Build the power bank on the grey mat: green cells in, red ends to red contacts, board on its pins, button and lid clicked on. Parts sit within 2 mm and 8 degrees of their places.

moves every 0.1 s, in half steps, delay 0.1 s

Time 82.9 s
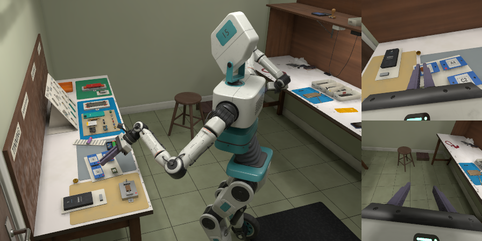C528 R655724775491562578599500511076e611646765 L402742592424560474468501595010e498720549

L491496605
L491498605500502500500
L493500605
L492500607
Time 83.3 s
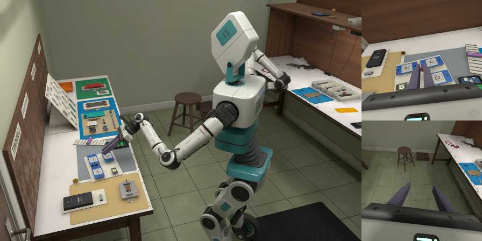C528 R655724775491562578599500511076e611646765 L400741616424560475469500595010e491723570

L490504606
L491506605502502500500
L493508603
L491512601500504500500
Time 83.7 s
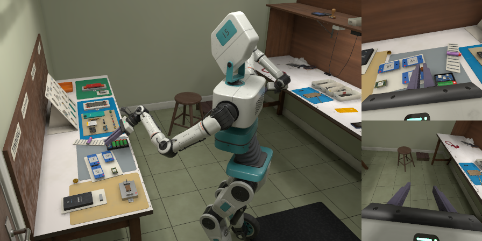C528 R655724775491562578599500511076e611646765 L398742639424560475469500595010e487720591

L493520587
L496526565
L498526536
L499522514
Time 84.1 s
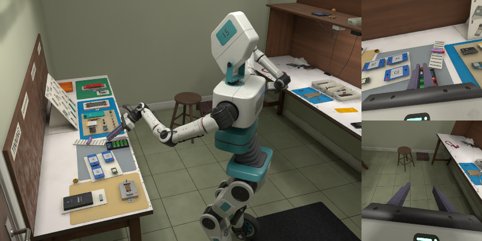C528 R655724775491562578599500511076e611646765 L397747656424560475470501595010e488715609

L500512502
L500504500
hold
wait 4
L500504500502500502500
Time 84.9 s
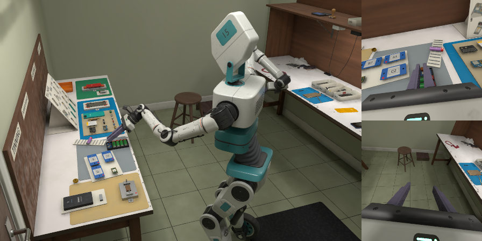C528 R655724775491562578599500511076e611646765 L396749657423560476470500596010e489716610

L500508500
L500512500
L500514500
L500514500
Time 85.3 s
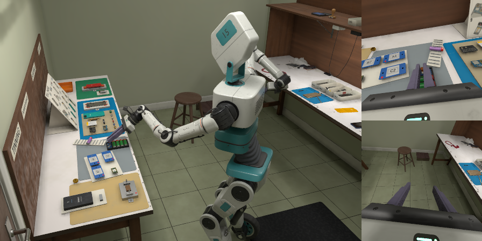C528 R655724775491562578599500511076e611646765 L396751657423559476470500595010e490717610

L500512500
L500510500
L500510500
L500512500
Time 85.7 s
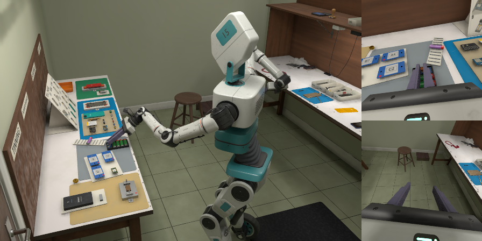C528 R655724775491562578599500511076e611646765 L396753657423559476470500596010e490717610

L502512500
L504516501
L504524501
L504528501
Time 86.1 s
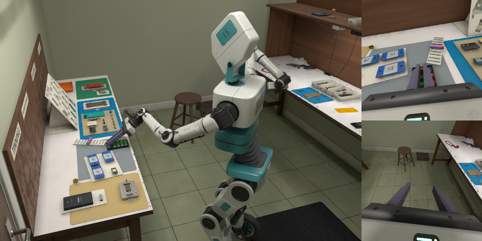C528 R655724775491562578599500511076e611646765 L396754657422558476470499595010e490718610

L506532501
hold
hold
L502518500
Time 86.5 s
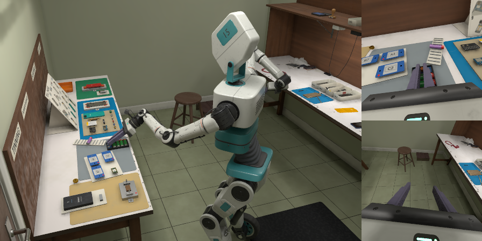C528 R656725775491562578599500511076e611646765 L396754657421556476470499595010e491718611

L500506500502500492512
L500502500
hold
hold
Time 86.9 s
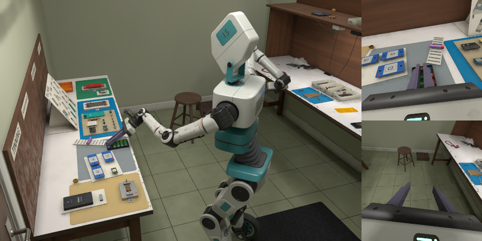C528 R655725775491562578599500511076e611646765 L396754657422558476470499595010e490718611

hold
hold
hold
L500494500
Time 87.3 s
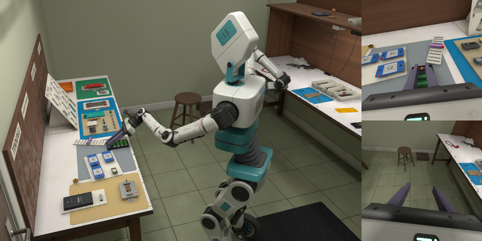C528 R655724775491562578599500511076e611646765 L396755657423559476470499595022e490718610

L500490500500500500540
L500488500500500500540
L500490500500500500540
L500494500500500500536
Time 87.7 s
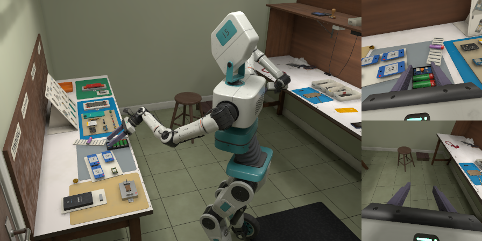C528 R655724775491562578599500511076e611646765 L396753657423559476470499595072e490717610

hold
hold
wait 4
L500488498
L498476491
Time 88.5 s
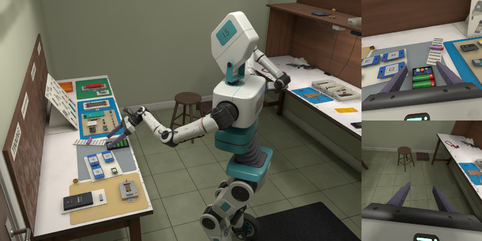C528 R655724775491562578599500511076e611646765 L396752657423559476470499595098e490717610

L495466466
L494464437
L493470414
L492478402498498500500
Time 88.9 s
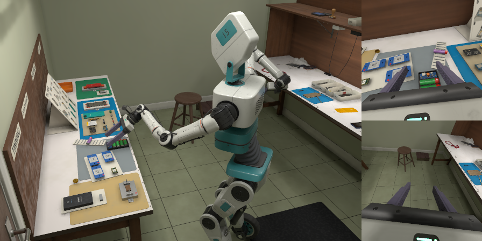C528 R655724775491562578599500511076e611646765 L395744647423559477470499595098e487718598

L491486397
L491488397
L491490395500498500500
L491494395
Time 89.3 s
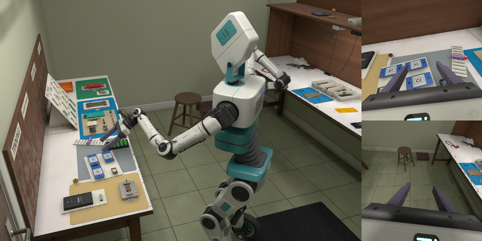C528 R655724775491562578599500511076e611646765 L394741627423559476470500595098e487720584

L491496395
L491496395e519500424
L491498395500498500500
L491500397
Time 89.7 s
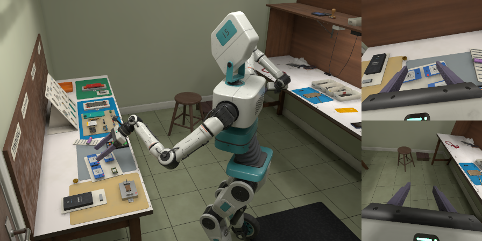C528 R655724775491562578599500511076e611646765 L392740604423559475469500595098e490720565

L491500397
L491500395
L491502395500498502500
L491504395
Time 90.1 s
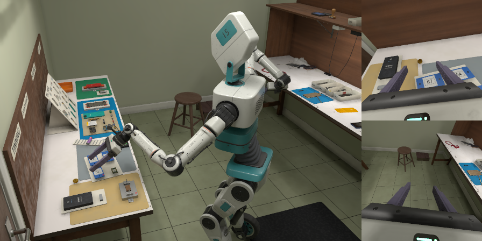C528 R655724775491562578599500511076e611646765 L390740581423559475469500595098e496717549

L491508397498498500500
L491508397
L492512398
L492516402
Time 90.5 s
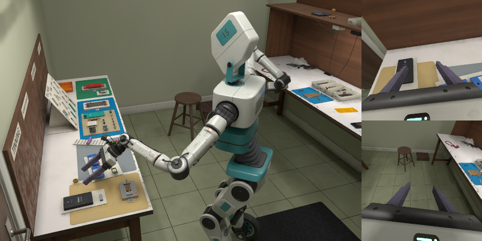C528 R655724775491562578599500511076e611646765 L387742558423558474468500595098e502710535

L494524419500498500500
L495528439e516496485
L498528465e509506496
L499522485
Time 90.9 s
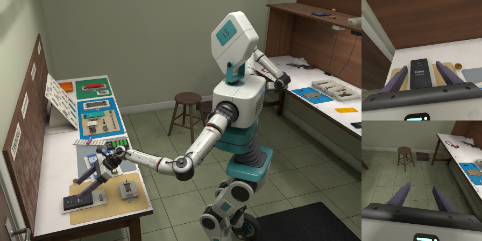C528 R655724775491562578599500511076e611646765 L386746540423558473467500594098e507706529

L500512498
hold
hold
L500500500
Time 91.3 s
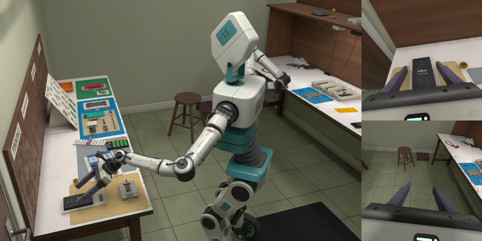C528 R655724775491562578599500511076e611646765 L386749538423558473467500594098e507707529

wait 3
L496504499
L491510496
L491518496
L493524496
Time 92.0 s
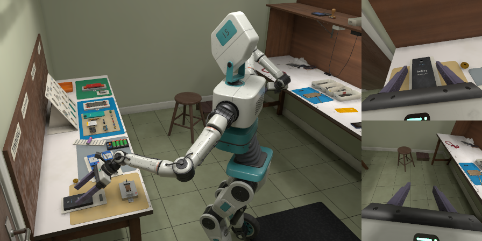C528 R655724775491562578599500511076e611646765 L384751537423558473467500594098e507707530

L497524497500500502500
L500520500
L500516500
L500508500
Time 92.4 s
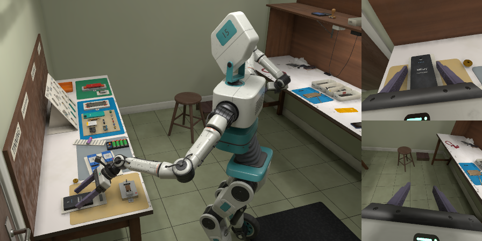C528 R655724775491562578599500511076e611646765 L384756537423558473467500594098e507710531

L500502500
hold
L500500500500500500468
hold
hold
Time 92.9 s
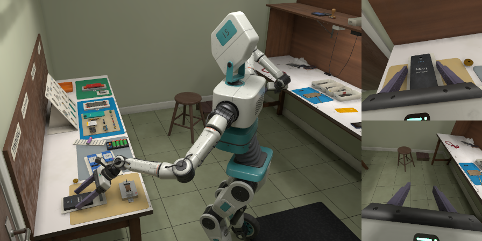C528 R655724775491562578599500511076e611646765 L384756537423558473467500594098e507710531

hold
hold
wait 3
L500486500
L502472509
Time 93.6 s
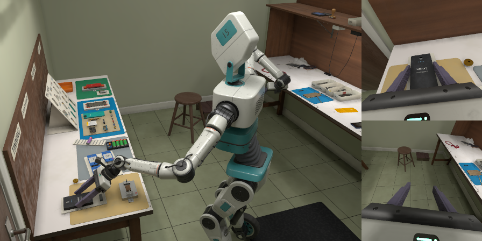C528 R655724775491562578599500511076e611646765 L384756537423558473467500594077e507710531

L507460534
L511456562
L515462586
L518472601
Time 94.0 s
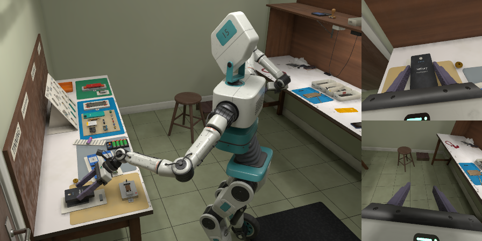C528 R655724775491562578599500511076e611646765 L385749544423558473467500594077e506709532

L519480605
L517484606500502500500
L517488606e475534556
L519492607
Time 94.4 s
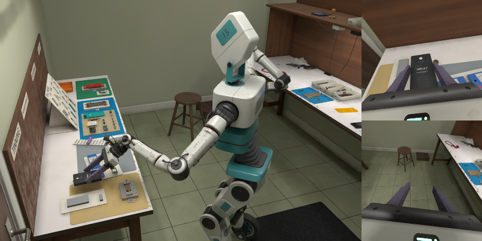C528 R655724775491562578599500511076e611646765 L389744567423558473467500594077e501714540

L521494607
L519494607502502500500
L519496607
L519496607500502500500
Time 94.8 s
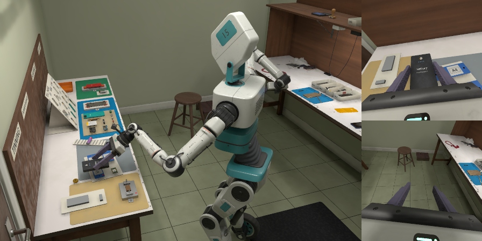C528 R655724775491562578599500511076e611646765 L394742591423558474468500595077e495720554

L519498607
L521500607
L521502607500502500500
L519502607
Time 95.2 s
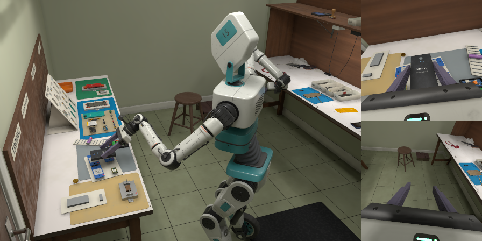C528 R655724775491562578599500511076e611646765 L398742615423558474469500595077e490723572

L519504607
L519508607502502500500
L519512607
L520516603500502498500
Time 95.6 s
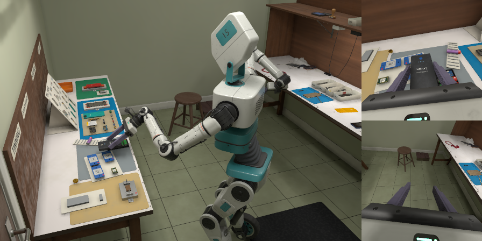C528 R655724775491562578599500511076e611646765 L403743639422558475469500595077e489723591

L517520588
L514526567500502500500
L508528539
L503524515
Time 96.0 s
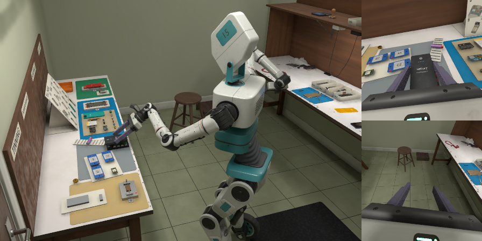C528 R655724775491562578599500511076e611646765 L406747658423558475470501595077e491720608

L499514504
hold
hold
hold
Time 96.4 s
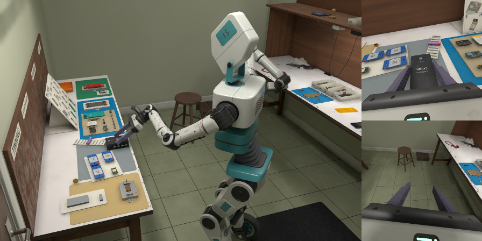C528 R655724775491562578599500511076e611646765 L407750660422558476470500596077e492721610

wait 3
L502504498500500502500
L502508498
L500510500500500502500
L500512500
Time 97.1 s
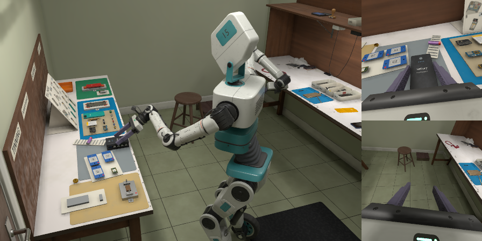C528 R655724775491562578599500511076e611646765 L407751660422557476471500596077e492721609

L500512502
L500512502
L500510500
L500510500
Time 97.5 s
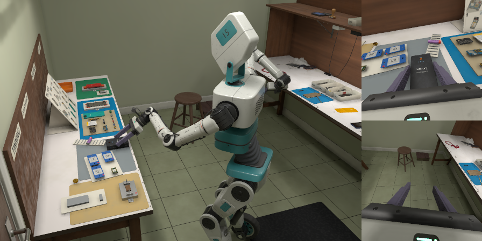C528 R655724775491562578599500511076e611646765 L407754660422557476470500596077e493722609

L500512500
L502514500
L504522501
L504530501
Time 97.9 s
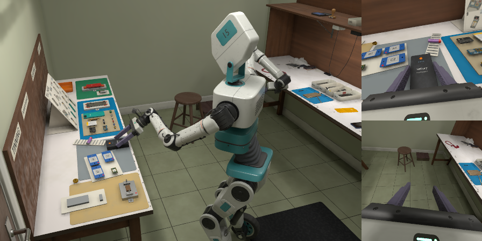C528 R655724775491562578599500511076e611646765 L407755660421556476470500596077e493722609

L506538499
L506542499
hold
hold
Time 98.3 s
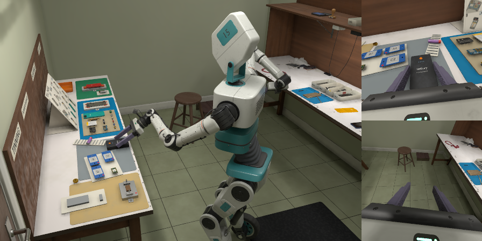C528 R656725775491562578599500511076e611646765 L407755660420554475470500595077e494723610

L504524499
L500508498502500490517
L500504498
L500502498
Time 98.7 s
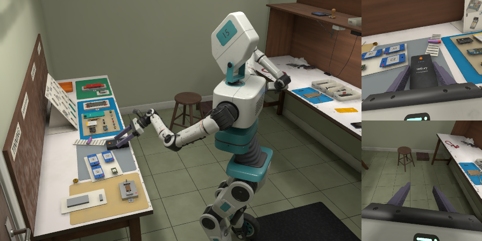C528 R655725775491562578599500511076e611647765 L407755660421555475470500595077e493723609

hold
hold
hold
hold
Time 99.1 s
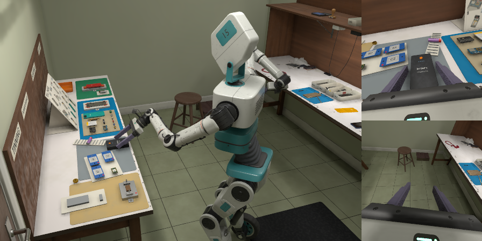C528 R655724775491562578599500511076e611646765 L407756660421557476470500595094e493723609

hold
L500488502
L502474502500500500534
L506452510
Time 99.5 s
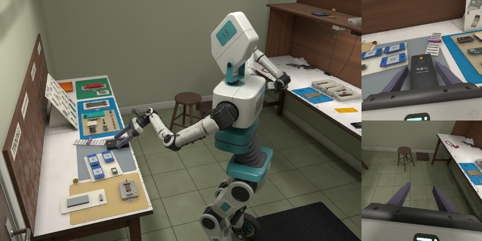C528 R655724775491562578599500511076e611646765 L407755660422557476470500595094e493722609

L511436517
L520428531
L526430539
L529442544
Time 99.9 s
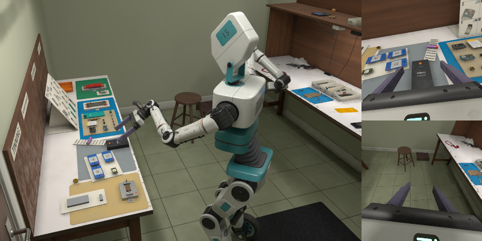C528 R655724775491562578599500511076e611646765 L409742664422557476470500596128e491718613

L528456539
L520472529
L512484517
L505494507
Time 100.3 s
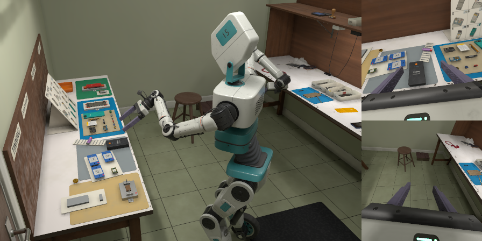C528 R655724775491562578599500511076e611646765 L415731672422557476470500595128e492713620

L502498502
hold
hold
hold
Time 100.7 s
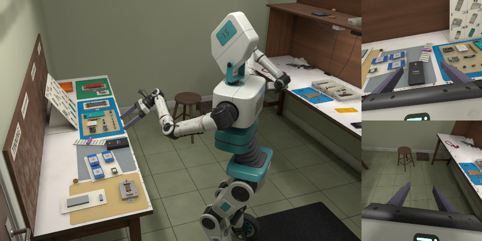C528 R655724775491562578599500511076e611646765 L416730673422557476470500595128e492712621

hold
hold
hold
hold
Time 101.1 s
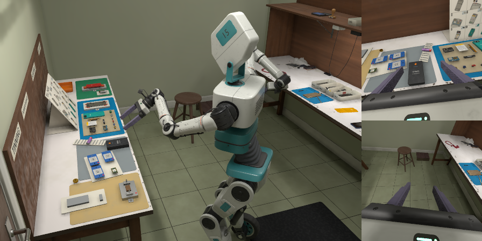C528 R655724775491562578599500511076e611646765 L416730673422557476470500595128e492712621

hold
hold
hold
hold
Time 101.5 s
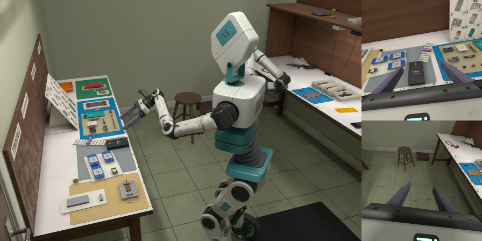C528 R655724775491562578599500511076e611646765 L416730673422557476470500595128e492712621

done
